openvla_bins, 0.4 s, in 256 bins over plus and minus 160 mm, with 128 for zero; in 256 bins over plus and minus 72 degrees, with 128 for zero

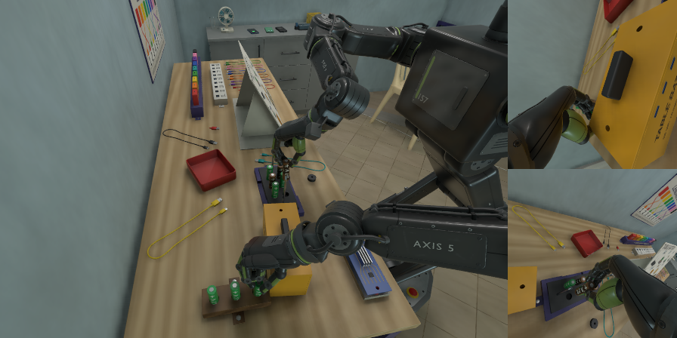R 88 -19 646, 2 75 66, -82 -36 44, 9, tips 15 36 123, 24 62 125, 6 59 124, -10 41 57, -22 41 51. L 10 224 493, -18 90 39, 88 32 -35, 9, tips 9 -34 122, 23 -59 124, 5 -57 123, -10 -42 56, -22 -42 51. Base. Camera 566, 0 -74 -67

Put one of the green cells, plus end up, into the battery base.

63 107 148 143 107 106 0 128 131 126 128 126 127 128 128 128 128 129 127 128 128 128 130 98 109 128 128 128 0 129 128 128 128 128 128 128 128 128 128 127 127 128 128 128 128 128 128
